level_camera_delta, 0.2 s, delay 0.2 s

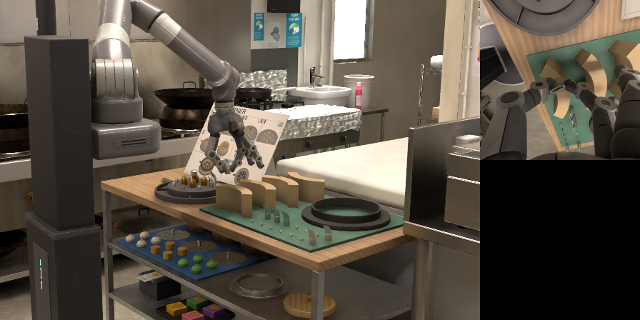R -35 489 2192, 5 100 2, 91 -6 40, 11, tips 0 -19 175, 30 95 176, 0 16 177, -30 100 174. Camera 632, 0 21 98, 100 -1 0

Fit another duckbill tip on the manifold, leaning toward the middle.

R427511583500552501489t500511496i500499500m500484493r500496501
